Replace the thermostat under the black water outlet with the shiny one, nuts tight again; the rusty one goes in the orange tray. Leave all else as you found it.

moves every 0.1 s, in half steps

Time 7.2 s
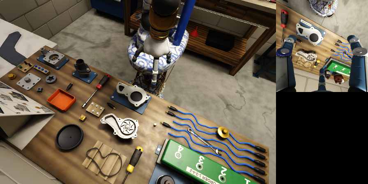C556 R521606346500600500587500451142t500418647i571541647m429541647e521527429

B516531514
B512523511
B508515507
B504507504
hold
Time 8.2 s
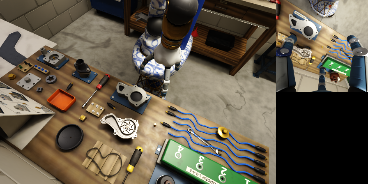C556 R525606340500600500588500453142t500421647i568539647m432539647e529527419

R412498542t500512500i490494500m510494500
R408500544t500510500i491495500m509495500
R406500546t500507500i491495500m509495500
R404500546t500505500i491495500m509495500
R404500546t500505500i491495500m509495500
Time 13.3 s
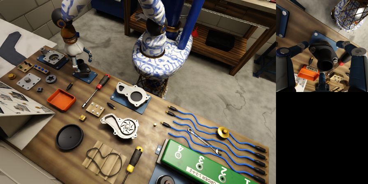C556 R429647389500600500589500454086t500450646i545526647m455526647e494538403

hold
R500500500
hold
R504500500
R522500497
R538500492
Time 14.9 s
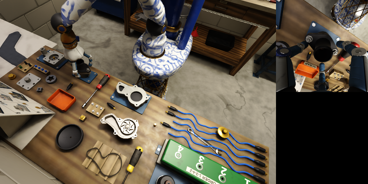C556 R430647382500600500589500454086t500451646i545526647m455526647e495539401

R512498547t500498500
R539500520t500497500
R528498493
R501500480500500500500
R487500477t500499500e495508482
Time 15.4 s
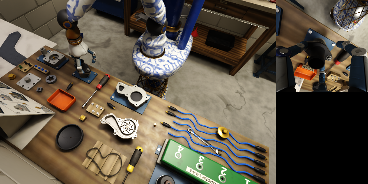C556 R434647387500600500589500454088t500448646i545526647m455526647e497537404

R487500477
R497500474
R503500476t500506500
R497500476t500509500
R489500481t500511501
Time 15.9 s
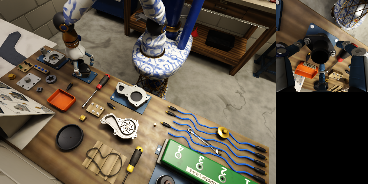C556 R432647382500600500589500454093t500441646i545526647m455526647e496538401

R481500517t500510500
R484500551t500502500
R512498547t500498500
R541498520t500497500
R528500493
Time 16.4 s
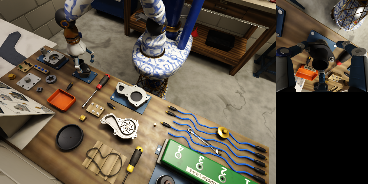C556 R432647388500600500589500454087t500450647i545526647m455526647e497536404

R501500480
R487500477t500499500
R487498475
R495500474
R503500474t500505500
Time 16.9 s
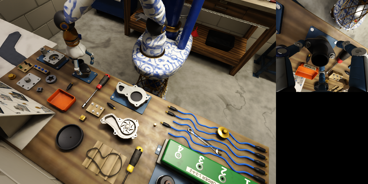C556 R432647384500600500588500453092t500442646i545526647m455526647e496538402

R499500476t500508500
R489500481t500511500
R479500517t500510500
R482500551t500503500
R512498547t500498500
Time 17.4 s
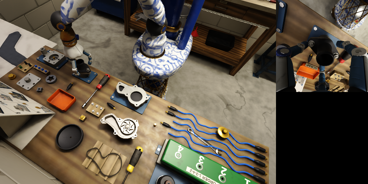C556 R429647385500600500589500454086t500451646i545526647m455526647e494539402

R541498520
R530498493
R501500480
R487502477t500499500
R487500477
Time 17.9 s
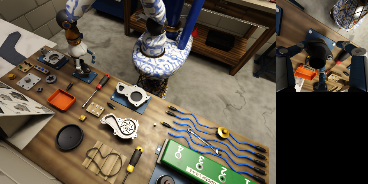C556 R433647386500600500588500453089t500446646i545526647m455526647e497537404

R495500474e499508484
R501500474
R497498474t500508501
R489500481t500511501
R481500517t500510500
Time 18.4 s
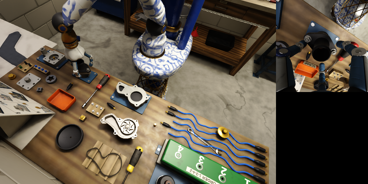C556 R431647380500600500589500454088t500448647i545526647m455526647e496539400

R484500551t500502500
R512498547t500498500
R541500520t500497500
R528500493
R501498480
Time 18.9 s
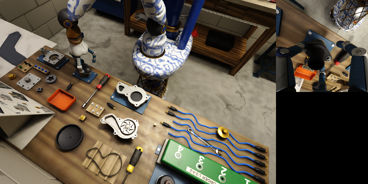C556 R434647387500600500589500454087t500448647i545526647m455526647e498536404

R487500479
R487498477
R495500474t500502500
R503500474t500505500
R499500474t500508500
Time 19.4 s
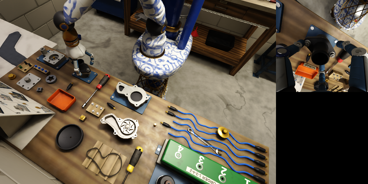C556 R432647382500600500589500454093t500440646i545526647m455526647e497538402

R489500481t500510500
R481500517t500510500
R482500551t500502500
R512498547t500499500
R541498520t500497500
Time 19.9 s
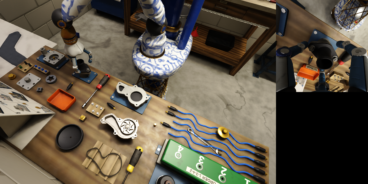C556 R430647387500600500589500454086t500450646i545526647m455526647e495538404

R528498493
R499500480
R487502477
R489500475
R497500474
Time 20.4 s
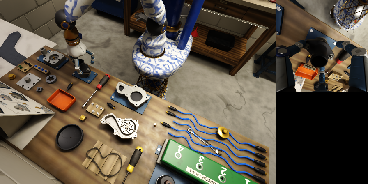C556 R432647385500600500588500453091t500442646i545526647m455526647e497537403

R503500476t500506500
R497500476t500509500
R489500481t500511500
R481498517t500510500e490504498
R478498551t500502500e492500510
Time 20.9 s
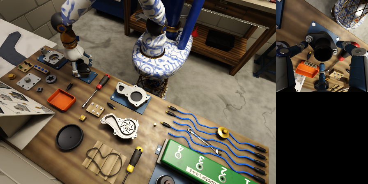C556 R430646382500600500589500454086t500450646i545526647m455526647e495539401

R486500543t500498500
R495500516t500497500
hold
hold
R526500505
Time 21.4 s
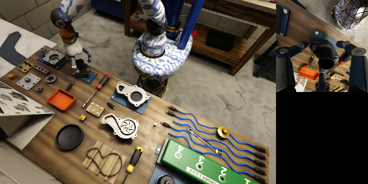C556 R428646387500600500589500454088t500448646i545526647m455526647e494539403

R548500504
R532498493
R501498480
R487500477
R487500477
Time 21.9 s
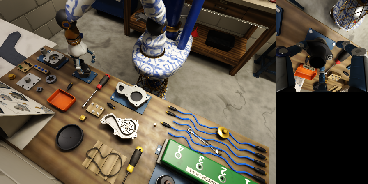C556 R433646386500600500588500453089t500445646i545526647m455526647e497537403

R495500474
R503500474
R499500476t500508501
R489500483t500511501
R481500517t500510500
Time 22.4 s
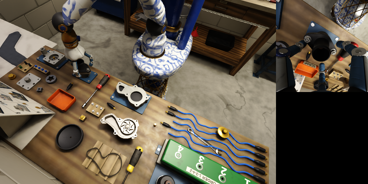C556 R431646380500600500589500454088t500447647i545526647m455526647e496539400

R484500551t500502500
R512498547t500498500
R541498520t500497500
R528498493
R501500480
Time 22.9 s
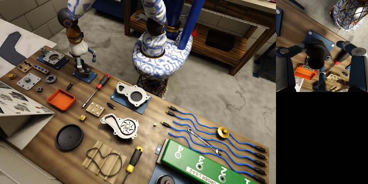C556 R434646387500600500589500454088t500448647i545526647m455526647e498536405

R487502477
R487500477
R495500474
R503500474t500505500
R499500474t500508500
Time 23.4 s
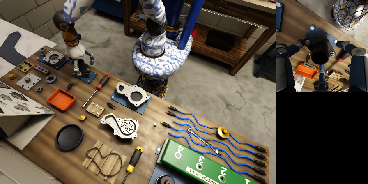C556 R432646382500600500589500454093t500440646i545526647m455526647e497538402

R489500481t500511500
R481498517t500510500
R482498551t500502500
R512500547t500498500
R541500520
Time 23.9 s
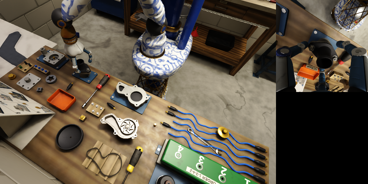C556 R430646387500600500589500454087t500450646i545526647m455526647e496538404

R528498493t500498500
R499498480
R487502477
R489500477
R497500474
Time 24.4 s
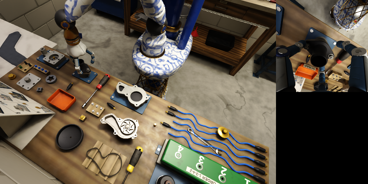C556 R432646385500600500588500453091t500444646i545526647m455526647e497537403

R503500474t500506500e503504484
R497500476t500509500
R489500481t500511500
R481498517t500510500
R482498551t500502500
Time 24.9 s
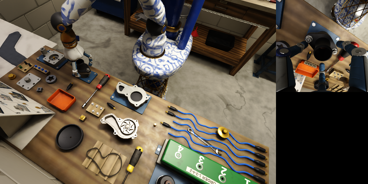C556 R430646382500600500589500454086t500450646i545526647m455526647e495539401

R512500547t500498500
R541500520
R528498493t500498500
R501498480
R487502477
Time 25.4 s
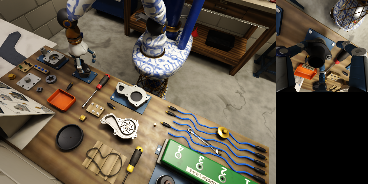C556 R434646386500600500589500454088t500448646i545526647m455526647e498536404

R487500477
R495500474
R503500474
R499500474t500508501
R489500479t500511501
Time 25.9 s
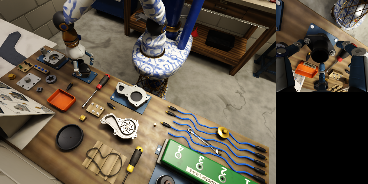C556 R432646381500600500589500454092t500442646i545526647m455526647e496538401

R481500515t500510500
R482498551t500503500
R512498547t500498500
R541500520
R530500493
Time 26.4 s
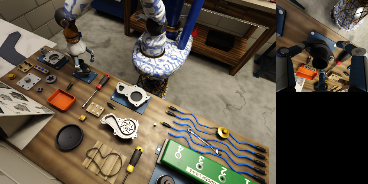C556 R433646388500600500589500454087t500449647i545526647m455526647e497536405

R501498480t500499500
R487500477
R487500477
R493500474
R501500474
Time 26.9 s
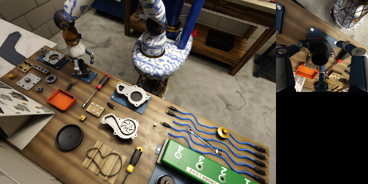C556 R432646384500600500588500453092t500441647i545526647m455526647e497537403

R499500476t500508500
R489500481t500510500
R481498517t500510499
R484498551t500503500
R512500547t500499500
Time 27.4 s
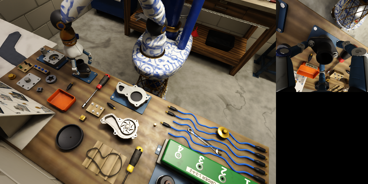C556 R429646383500600500589500454086t500451646i545526647m455526647e495538403

R539500520t500497500
R528498493e522492499
R501498480
R487502477
R487500477
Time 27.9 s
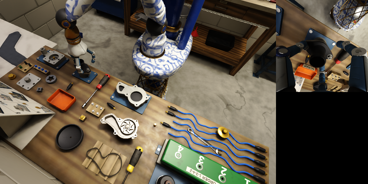C556 R433646386500600500588500453089t500445646i545526647m455526647e498537403

R495500474t500502501
R503500474t500505501
R499500476t500508501
R489500481t500511500
R481500517t500510500
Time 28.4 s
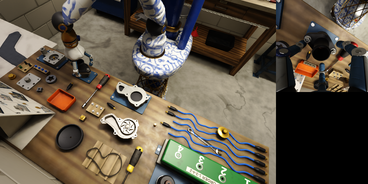C556 R431646380500600500589500454090t500445647i545526647m455526647e496539401

R478500551t500503500
R486498543t500498500
hold
R500500500
hold
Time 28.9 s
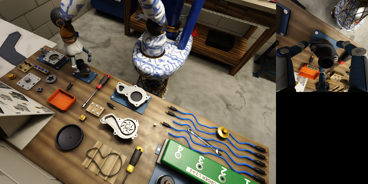C556 R428646387500600500589500454087t500449647i545526647m455526647e494538403

R504500500t500499500
R526500503
R544500504
R528498493
R501498480
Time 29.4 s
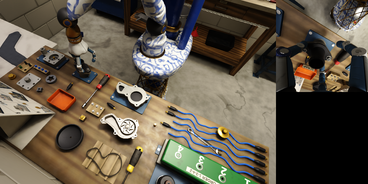C556 R434646387499600500589500454088t500448647i545526647m455526647e498536405

R487500477
R487500477
R497500476t500503500
R503500476t500506500
R499500476t500509500
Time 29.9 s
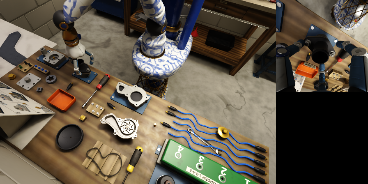C556 R432646382500600500589500454093t500441646i545526647m455526647e497538402

R489500481500498500500t500511500
R481500517t500510500
R482500551t500502500
R512498547t500498500
R541498520t500497500
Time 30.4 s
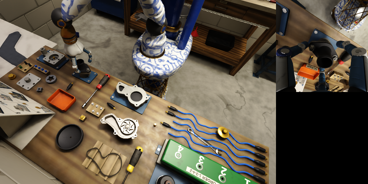C556 R430646387500600500589500455086t500450647i545526647m455526647e496537404

R530498495t500497500
R499500482
R487502477
R487500475e493508482
R495500474e499506484
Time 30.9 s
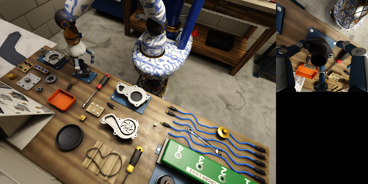C556 R432646385500600500589500454091t500443646i545526647m455526647e497537403

R503500476t500506500
R499498476t500508500
R489500481t500510500
R481500517t500509500
R482500551t500502500
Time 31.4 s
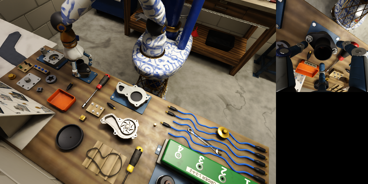C556 R430646382500600500589500455086t500450646i545526647m455526647e495539401

R512498547t500498500
R541498520
R530498493
R499500480
R487502477
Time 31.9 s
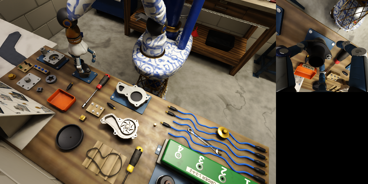C556 R434645387499600500589501455088t500448646i545526647m455526647e498536404

R487500477
R491500476
R497500480
R491500486t500507500
R480500491
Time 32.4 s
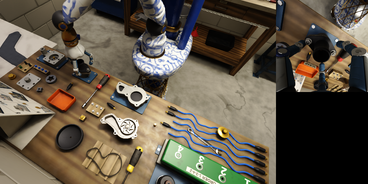C556 R431646382500600500589500455089t500446646i545526647m455526647e496538402

R475500511t500505500
R479498531t500500501
R487498525t500498500
R496500510t500498500
hold
